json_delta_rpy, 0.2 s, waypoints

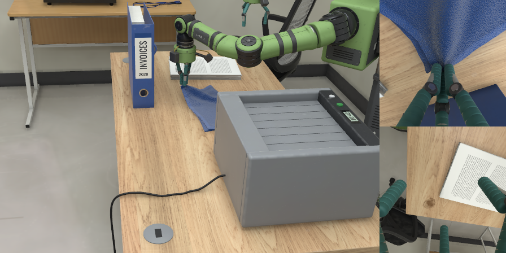R 474 54 225, 0 0 -100, 0 100 0, 102. L 545 413 61, -1 0 -100, -75 67 0, 6. Camera -484 1851 839, 50 -72 -48, -81 -58 4

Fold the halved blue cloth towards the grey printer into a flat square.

{"right": {"position": {"x": 0.1, "y": 0.0, "z": -0.1}, "rotation": {"roll": 0.0, "pitch": 0.1, "yaw": 0.0}}, "left": {"position": {"x": 10.4, "y": 6.1, "z": -31.0}, "rotation": {"roll": 0.2, "pitch": -0.3, "yaw": -0.9}}}
